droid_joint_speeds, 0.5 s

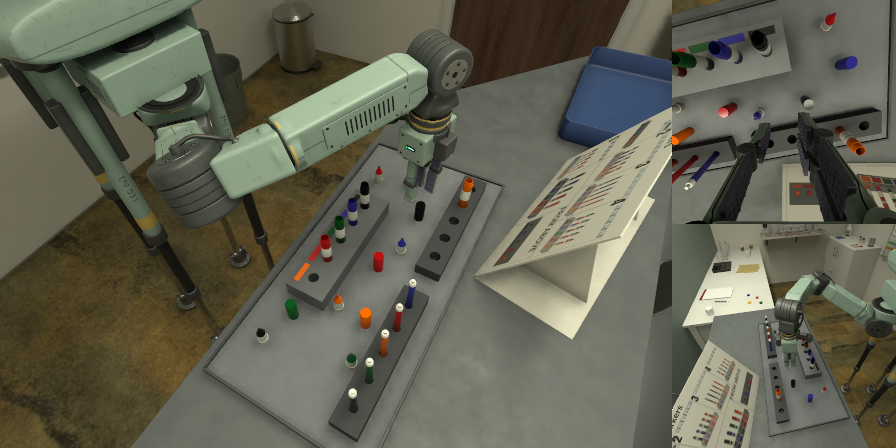R joints 28 114 -78 96 -64 99 -107, 662 203 149, -1 0 -100, 0 100 0, 32. Torso joints 574. Base. Camera 934 -261 707, -46 42 -78, 73 69 -5

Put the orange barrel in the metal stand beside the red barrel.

[-0.63, -0.06, -0.26, -0.62, -0.14, 0.01, -0.06, 0.74, 0.000, 0.000, 0.000, 0.000]
